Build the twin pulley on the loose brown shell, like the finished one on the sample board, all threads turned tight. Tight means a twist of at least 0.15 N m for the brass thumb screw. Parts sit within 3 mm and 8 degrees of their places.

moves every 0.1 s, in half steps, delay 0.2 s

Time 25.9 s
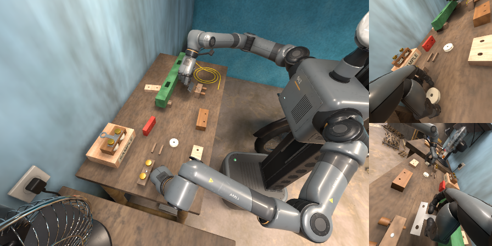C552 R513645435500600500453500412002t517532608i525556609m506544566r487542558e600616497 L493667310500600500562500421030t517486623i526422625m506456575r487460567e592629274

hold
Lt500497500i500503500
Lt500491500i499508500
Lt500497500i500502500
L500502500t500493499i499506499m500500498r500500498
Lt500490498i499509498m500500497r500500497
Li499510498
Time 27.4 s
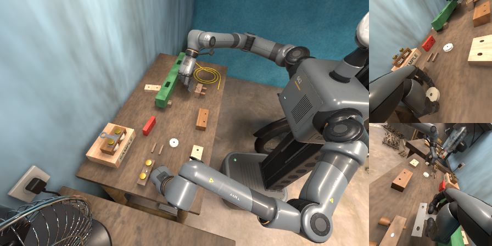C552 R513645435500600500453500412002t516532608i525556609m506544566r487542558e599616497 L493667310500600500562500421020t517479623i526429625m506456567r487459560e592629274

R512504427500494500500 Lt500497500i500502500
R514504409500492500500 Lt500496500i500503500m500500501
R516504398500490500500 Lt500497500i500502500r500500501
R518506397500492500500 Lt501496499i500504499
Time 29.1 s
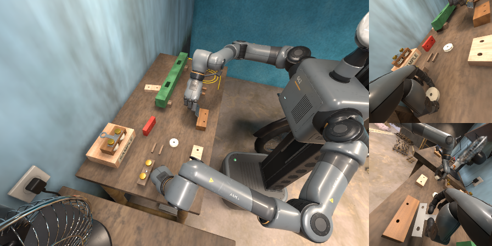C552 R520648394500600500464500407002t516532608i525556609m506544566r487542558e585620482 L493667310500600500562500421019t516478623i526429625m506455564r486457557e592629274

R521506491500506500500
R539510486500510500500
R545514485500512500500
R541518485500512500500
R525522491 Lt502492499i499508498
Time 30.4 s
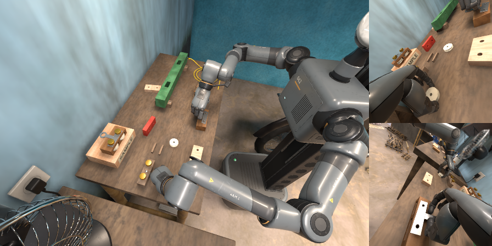C552 R529658391500600500456500410002t517532608i525556609m506544566r487542558e589625485 L493667310500600500562500421019t516478623i526429625m506455564r486457557e592629274

hold
R500502500
R498506501
R498508501
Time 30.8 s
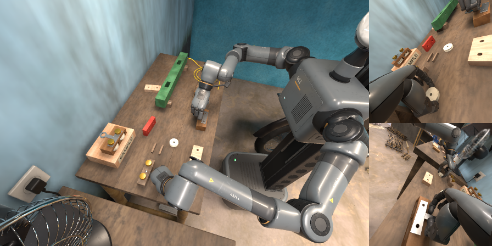C552 R529658391500600500456500410002t517532608i525556609m506544566r487542558e589625485 L493667310500600500562500421019t516478623i526429625m506455564r486457557e592629274

R499508498
R499508498
R500508500
R500500500 L500500500
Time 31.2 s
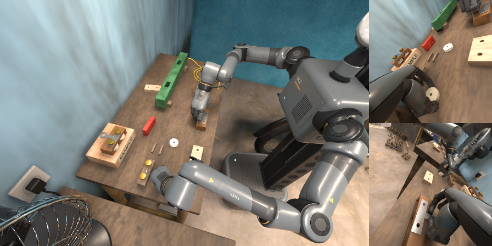C552 R529660391500600500456500410002t517532608i525556609m506544566r487542558e589626485 L493667310500600500562500421019t516478623i526429625m506455564r486457557e592629274

Lt503492499i499508498
hold
hold
hold
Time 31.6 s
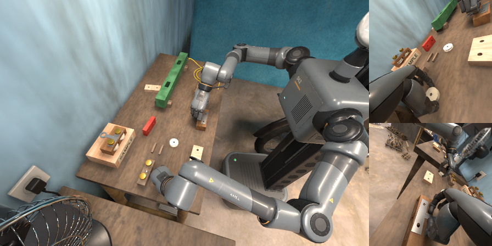C552 R529660391500600500456500410002t517532608i525556609m506544566r487542558e589626485 L493667310500600500562500421019t517478623i526429625m506455564r486457557e592629274

hold
R500496500500496500500 Lt501495499i499505499
R501496502500490500500 Lt501496499i499504499m500500502r500501501
R500496500500488500500 Lr500501502
R500498500500490500500 Lm500501503r500501503
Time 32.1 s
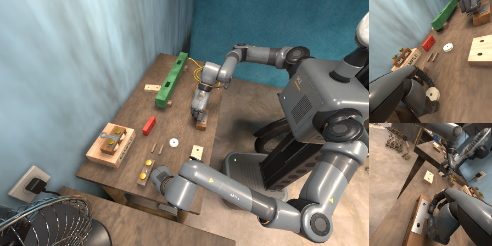C552 R529659391500600500458500409002t517532608i525556609m506544566r487542558e589626485 L493667310500600500562500421020t517478623i526429625m506455564r486457557e592629274

R500502500 Lt501496500
R501504502500498500500
hold
hold
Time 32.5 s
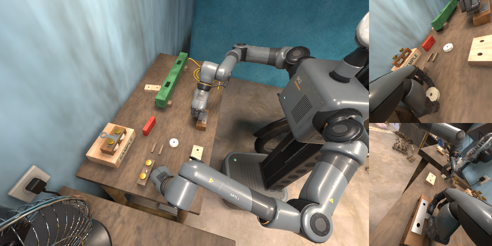C552 R529659391500600500463500407002t517532608i525556609m506544566r487542558e589626484 L493667310500600500562500421020t517479623i526429625m506456567r487458560e592629274

hold
R502498499
R503498501
hold
R501502502t501504499i500496498
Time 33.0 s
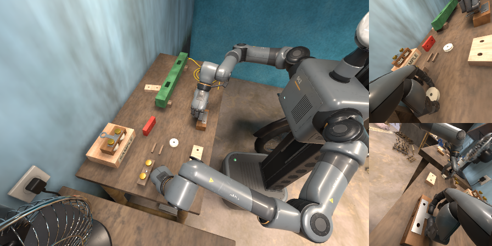C552 R529659391500600500463500407002t517532608i525556609m506544566r487542558e589626484 L493667310500600500562500421020t517479624i526429625m506456567r487458560e592629274

Rt500501500i500499500
Rt500499500i500501500
Rt500498500i500502500
Rt500497500i500503500
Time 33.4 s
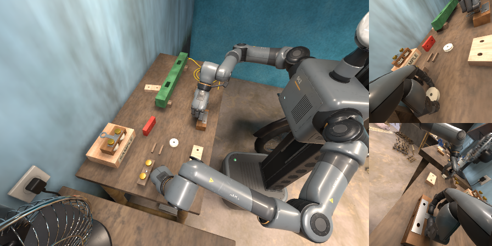C552 R529660391500600500463500407003t517532608i525557609m506544566r487542558e589626485 L493667310500600500562500421020t517479624i526429625m506456567r487458560e592629274

Rt500494500i501508500m500500503r500499503
Rt500496500m500500506r500499505
Rt500498500m500500506r500499506
Rm500500506r500499505
R500492500r500500504
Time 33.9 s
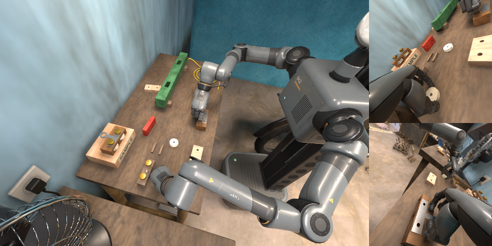C552 R529660391500600500463500407011t517527608i526564609m506544571r487541563e589626485 L493667310500600500562500421020t517479624i526429625m506456567r487458560e592629274

R500482500r500500502
R500472500m500500501r500500501
R500464500
R500454500
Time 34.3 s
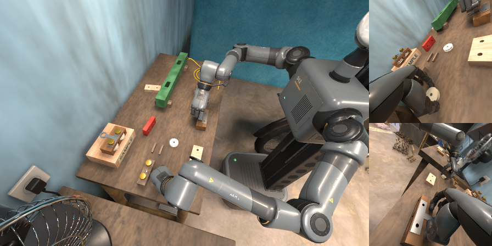C552 R529657391500600500463500407011t517527608i526565609m506544574r487540566e589624485 L493667310500600500562500421020t517479624i526429625m506456567r487458560e592629274

R500454500
R500470500
hold
hold
